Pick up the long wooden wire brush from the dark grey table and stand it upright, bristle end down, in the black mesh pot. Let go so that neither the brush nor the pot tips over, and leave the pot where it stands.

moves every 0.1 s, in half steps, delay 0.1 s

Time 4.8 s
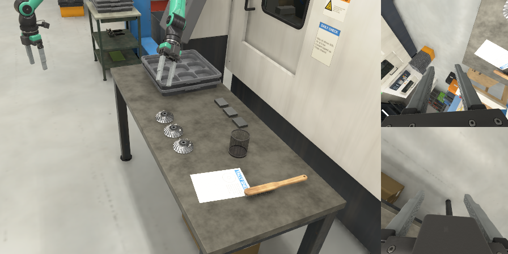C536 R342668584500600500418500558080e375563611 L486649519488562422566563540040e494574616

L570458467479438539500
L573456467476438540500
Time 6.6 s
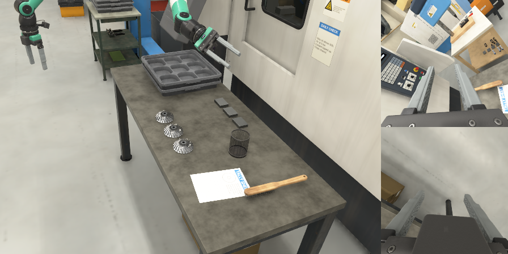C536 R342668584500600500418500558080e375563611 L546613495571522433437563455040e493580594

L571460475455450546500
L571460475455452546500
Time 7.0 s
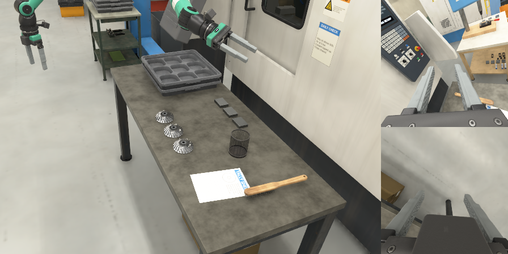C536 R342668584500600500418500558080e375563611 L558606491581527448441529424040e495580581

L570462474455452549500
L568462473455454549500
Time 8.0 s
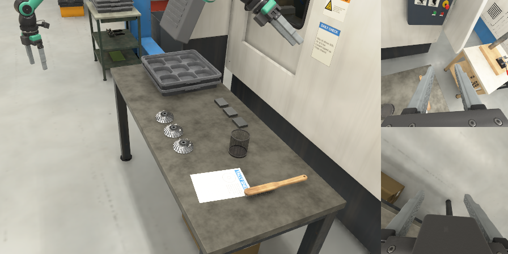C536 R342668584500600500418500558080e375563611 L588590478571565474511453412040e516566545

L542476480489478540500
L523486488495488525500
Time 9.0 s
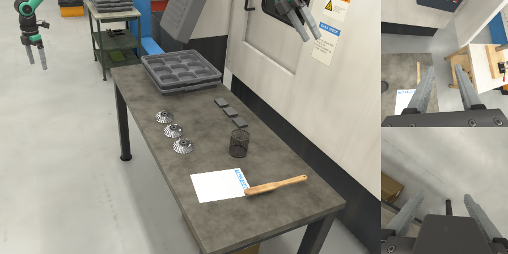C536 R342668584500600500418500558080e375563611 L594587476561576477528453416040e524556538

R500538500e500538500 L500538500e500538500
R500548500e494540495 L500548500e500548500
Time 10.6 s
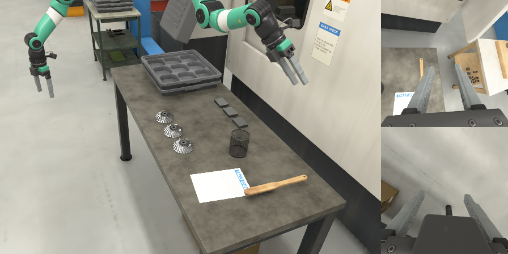C536 R343706584499600499418500558080e374599610 L594625476561576477528453416040e524594538

R498562499e502558501 L500560500e499558502
R498562499e502558501 L500560500e499558502
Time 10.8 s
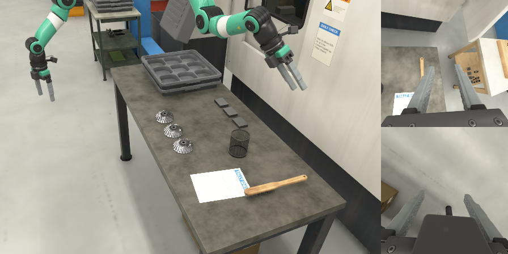C536 R342709584499600499418500558080e374601610 L594629476561576477528453416040e524597538

R498562499e502558501 L500560500e499558502
R498560499e500558500 L500558500e500558500
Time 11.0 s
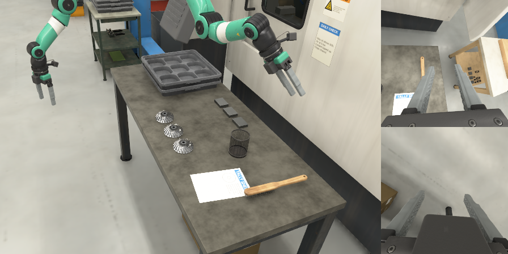C536 R343716584499600499418500558080e374609610 L594635476561576477528453416040e524604538

R498560499e500558500 L500558500e500558500
R498558499e500556500 L500554500e500558500
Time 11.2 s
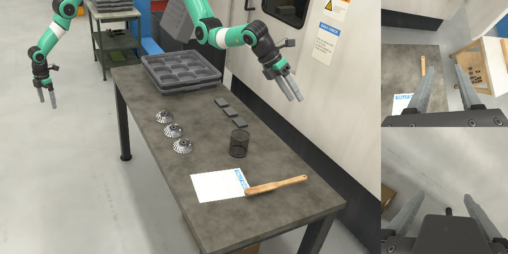C536 R343720584499600499418500558080e374611610 L594639476561576477528453416040e524607538

R498550499e505562504 L500548500e501556498
R498540499e512562510 L500536500e501546498
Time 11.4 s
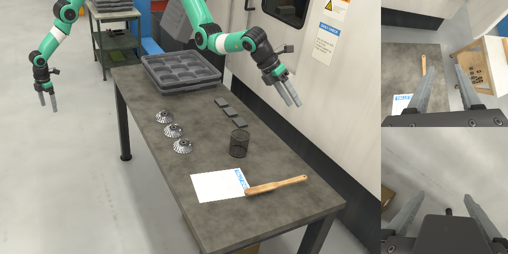C536 R343726584499600500418500558080e374619610 L594645476561576477528453416040e524614538

R498528499e512546510 L500526500e501532498
R500514500
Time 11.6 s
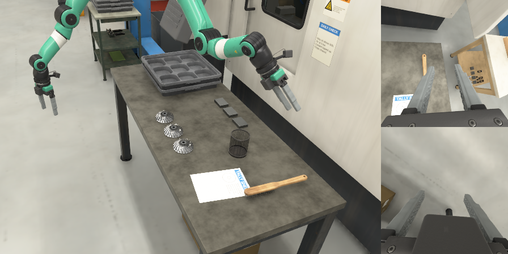C536 R342729584500600500418500558080e375624611 L594648476561576477528453416040e524618538

hold
hold
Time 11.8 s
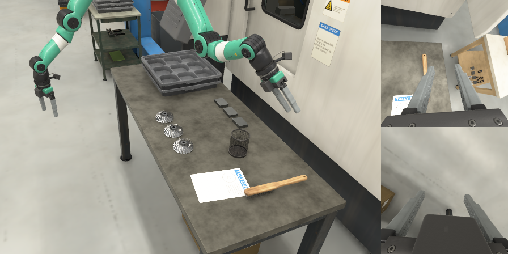C536 R342730584500600500418500558080e375625611 L594649476561576477528453416040e524618538

hold
hold
R500506500e498502499 L500506500
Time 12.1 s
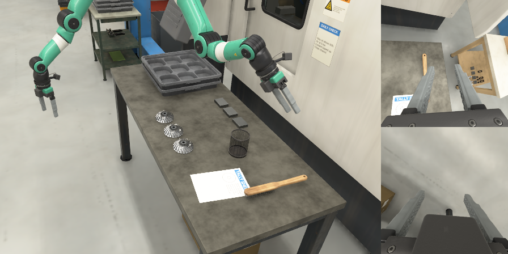C536 R342730584500600500418500558080e375625611 L594649476561576477528453416040e524618538

R500514500e498510499 L500514500e500514500
R500526500e498524499 L500526500e500526500
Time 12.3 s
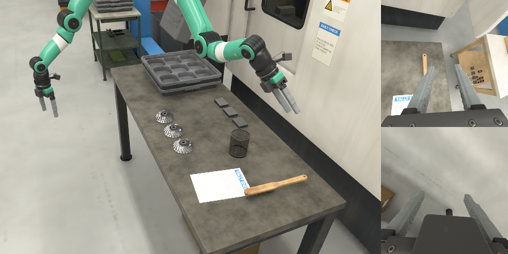C536 R342731584500600500418500558080e375626611 L594649476561576477528453416040e524619538

R500538500e500538500 L500538500e500538500
R500548500e494542495 L500548500e500548500
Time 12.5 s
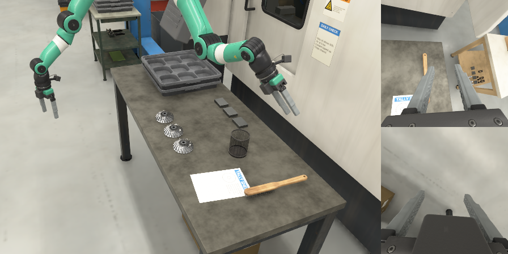C536 R342734584500600500418500558080e375628611 L594652476561576477528453416040e524622538

R500560500e488538490 L500558500e499554502
R498568499e489544491 L500568500e497560503
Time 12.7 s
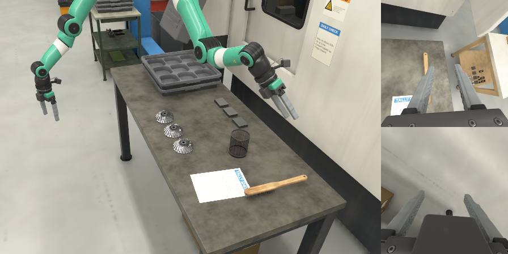C536 R342737584500600500418500558080e375630611 L594656476561576477528453416040e524624538

R500568500e495552496 L500568500e497560503
R498566499e500558500 L500566500e499560502
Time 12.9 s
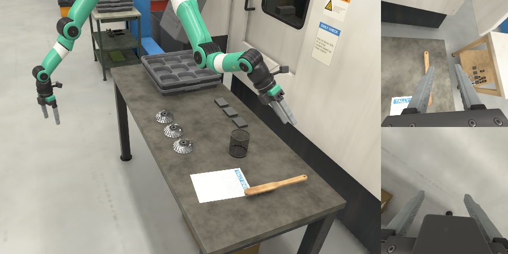C536 R342743584499600499418500558080e374634610 L594662476561576477528453416040e524629538

R498562499e500558500 L500558500e499558502
R498560499e500558500 L500556500e500558500
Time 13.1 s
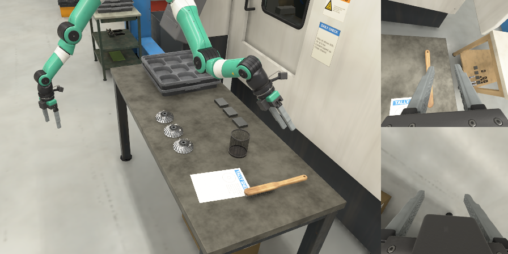C536 R343748584499600499418500558080e374638610 L594667476561576477528453416040e524634538

R498562499e500558500 L500560500e499558502
R498562499e502558501 L500560500e499558502
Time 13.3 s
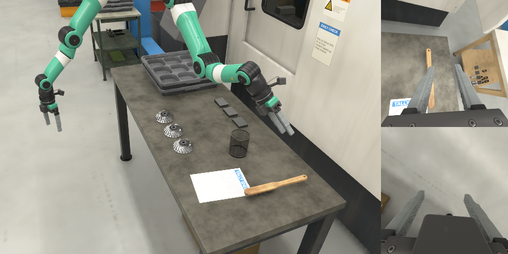C536 R343754584499600499418500558080e374646610 L594673476561576477528453416040e524641538

R498562499e502558501 L500560500e499558502
R498562499e502558501 L500558500e499558502
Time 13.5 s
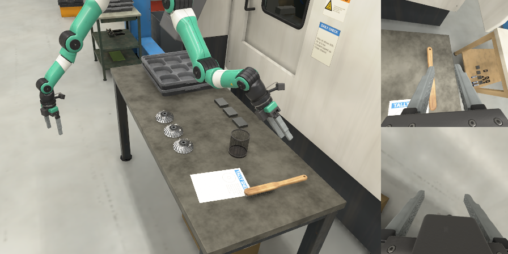C536 R343758584499600499418500558080e374648610 L594677476561576477528453416040e524644538

R497560497e500558500 L500558500e499558502
R497560497e500558500 L500558500e500558500
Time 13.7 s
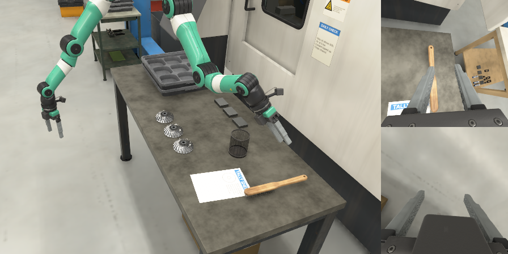C536 R343763584499600499418500558080e374653610 L594682476561576477528453416040e524649538

R497562497e500558500 L500560500e499558502
R498560499e500558500 L500558500e500558500
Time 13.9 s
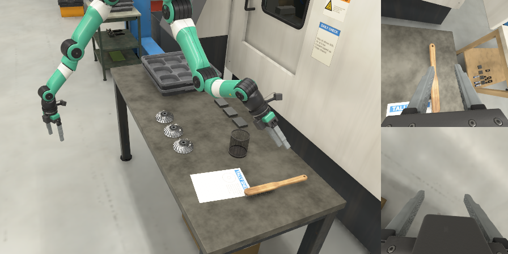C536 R342769584499600499418500558080e374661610 L594688476561576477528453416040e524656538

R498562499e500558500 L500558500e499558502
R498560499e500558500 L500558500e500558500
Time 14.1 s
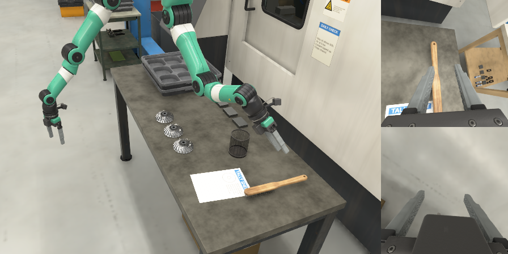C536 R343773584499600499418500558080e374663610 L594692476561576477528453416040e524659538

R498562499e502558501 L500558500e499558502
R498562499e502558501 L500560500e499558502
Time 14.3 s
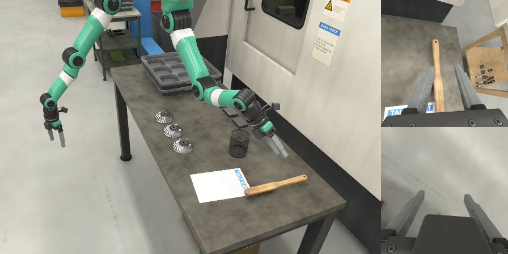C536 R342778584499600499418500558080e373668610 L594697476561576477528453416040e524664538

R498560499e502558501 L500558500e499558502
R498556499e500558500 L500554500e500558500
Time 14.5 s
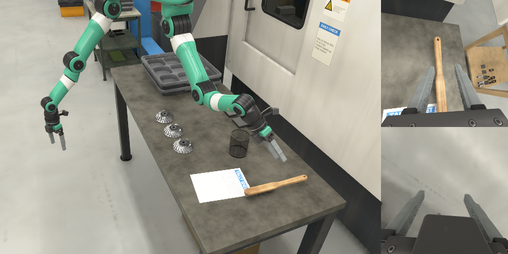C536 R343784584499600499418500558080e374676610 L594703476561576477528453416040e524671538

R498550499e508566506 L500548500e501556498
R498540499e512562510 L500538500e501546498
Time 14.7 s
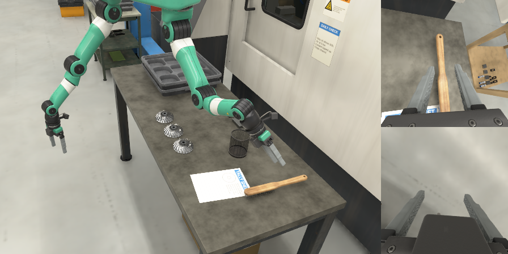C536 R342787584499600500418500558080e374678610 L594706476561576477528453416040e524674538

R500528500e511544509 L500526500e500532500
Re506522505
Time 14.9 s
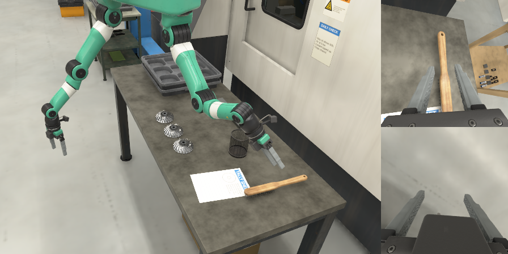C536 R342791584500600500418500558080e374684610 L594710476561576477528453416040e524678538

hold
hold
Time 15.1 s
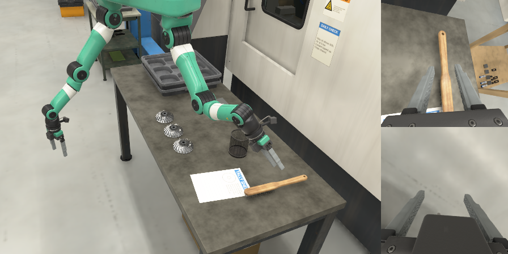C536 R342792584500600500418500558080e375687611 L594710476561576477528453416040e524680538

hold
L515522494497498500500
L530544488
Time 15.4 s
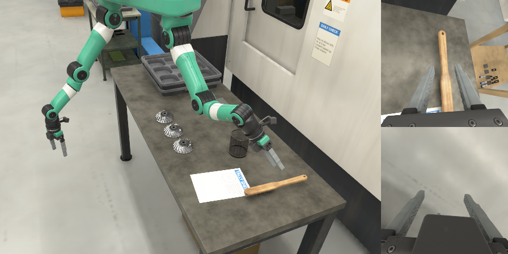C536 R342792584500600500418500558080e375687611 L594710476561576477528453416040e524680538

L548564482
L555570480
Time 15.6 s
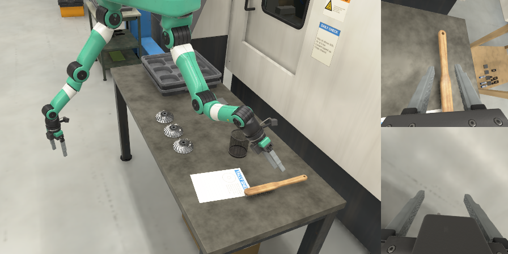C536 R342792584500600500418500558080e375687611 L595713475561576477528452417040e525679538

L551564482
L540552486
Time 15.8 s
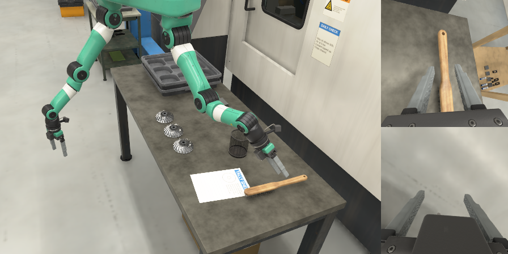C536 R342792584500600500418500558080e375687611 L600719473561576477529452417040e528676536

L529538490
L519524492
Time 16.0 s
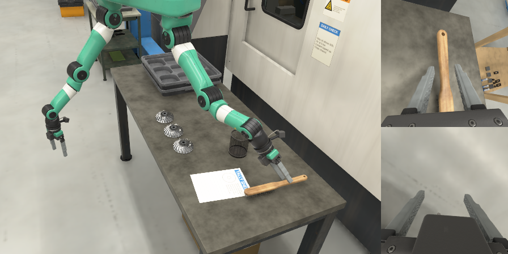C536 R342792584500600500418500558080e375687611 L604724472561576477529452417040e530672534

L511514496
L504506498
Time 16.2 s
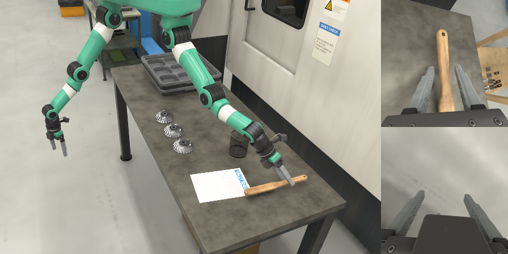C536 R342792584500600500418500558080e375687611 L606727471561576477529452417040e533668532

hold
hold
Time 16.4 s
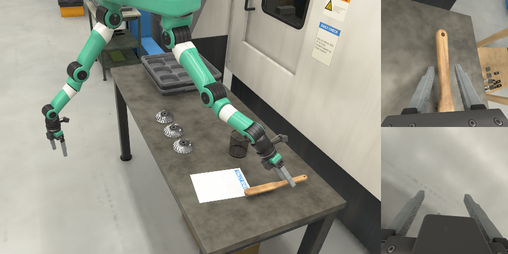C536 R342792584500600500418500558080e375687611 L606727471561576477529452417040e533668532

L500500500500500500460
hold
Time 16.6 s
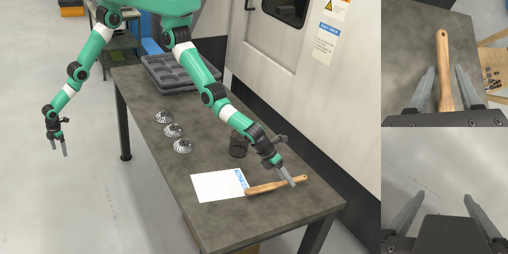C536 R342792584500600500418500558080e375687611 L606727471561576477529452417040e533668532

hold
hold
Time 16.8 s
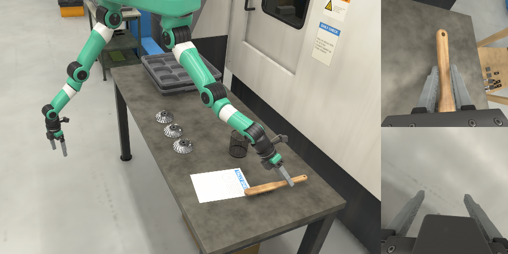C536 R342792584500600500418500558080e375687611 L606727471561576477529452417021e533668532

L500496500
L501478498
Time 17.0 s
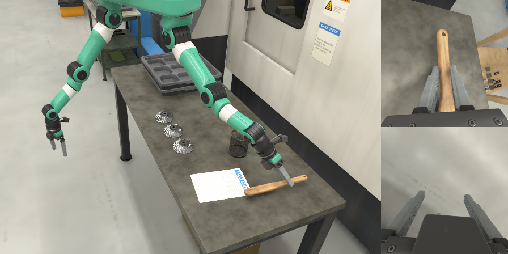C536 R342792584500600500418500558080e375687611 L606727471561576477529452417020e533668532

L505452497498500496500
L513414490501502486500
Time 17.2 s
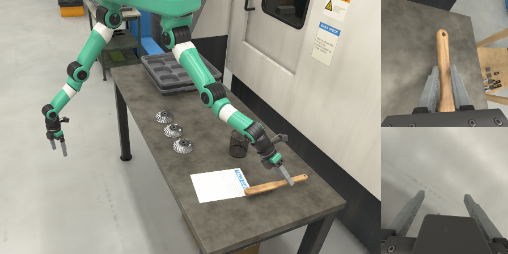C536 R342792584500600500418500558080e375687611 L607725471561576477528452417020e533668533

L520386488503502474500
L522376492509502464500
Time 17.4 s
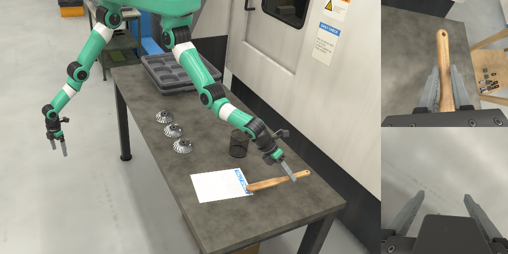C536 R342792584500600500418500558080e375687611 L608715470566572477524450417020e532669533

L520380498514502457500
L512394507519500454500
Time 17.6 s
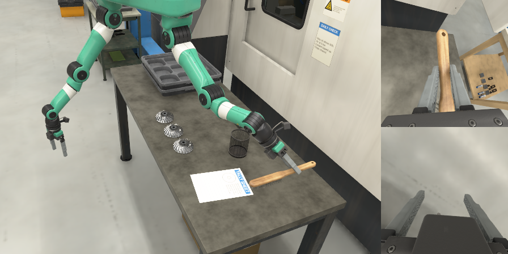C536 R342792584500600500418500558080e375687611 L610705469574564478518451415020e530670532

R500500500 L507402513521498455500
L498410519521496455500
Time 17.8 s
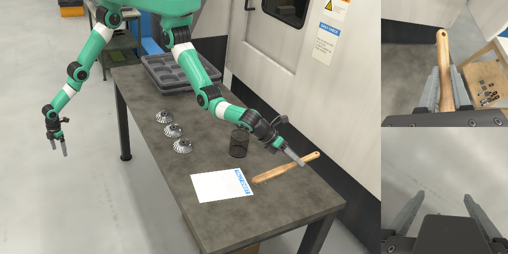C536 R342792584500600500418500558080e375687611 L611699470580557481513453413014e529670532

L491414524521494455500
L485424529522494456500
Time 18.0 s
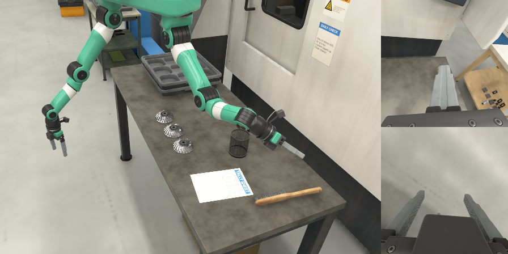C536 R342792584500600500418500558080e375687611 L610689472588545486507458409000e525673531

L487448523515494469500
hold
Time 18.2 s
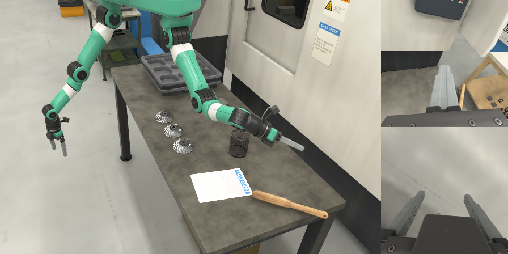C536 R342792584500600500418500558080e375687611 L609684474592537489504462408000e524674531

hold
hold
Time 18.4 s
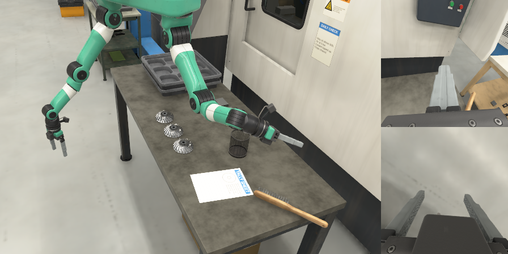C536 R342792584500600500418500558080e375687611 L609682475594533491504463407000e522675532

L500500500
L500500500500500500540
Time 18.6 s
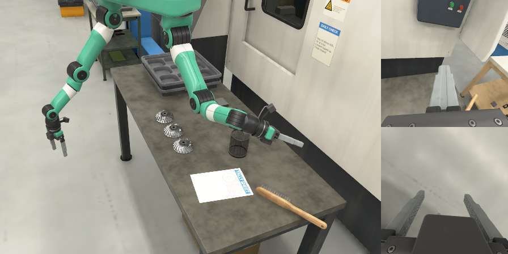C536 R342792584500600500418500558080e375687611 L609682475594533491504463407000e522675532

L488514496505508504540
L472536487511520509540
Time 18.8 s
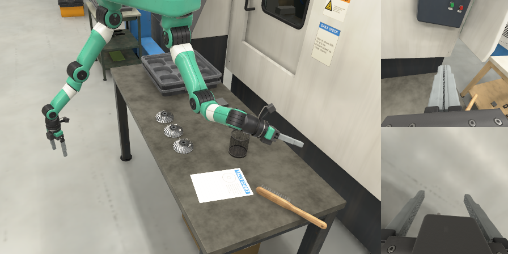C536 R342792584500600500418500558080e375687611 L609682475594533491504463407007e522675532

L452562479520532514540
L439578474526542516535
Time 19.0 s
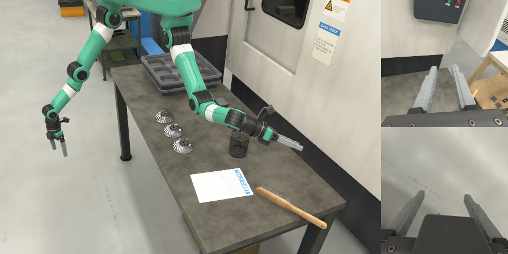C536 R342792584500600500418500558080e375687611 L606686474592536486499467406036e521677533

L433586472530546517500
L431586470531548515500
